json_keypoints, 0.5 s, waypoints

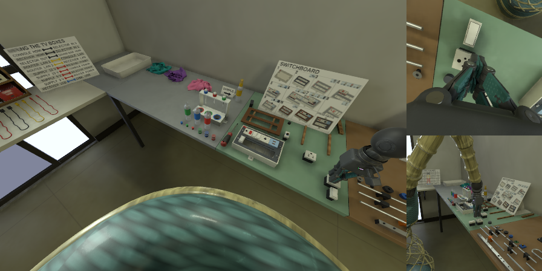R 503 -418 66, 0 -1 -100, 19 98 -1, 0. Base. Camera 123 23 602, 60 20 -77, 31 -95 0
{"arm": {"points": [502.8, -417.0, 186.0, 500.9, -427.7, 66.1, 504.8, -408.1, 65.9]}, "base": [0.0, 0.0, 0.000]}

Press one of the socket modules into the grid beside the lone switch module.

{"arm": {"points": [497.5, -433.8, 194.2, 488.4, -471.1, 74.5, 507.0, -398.1, 74.0]}}
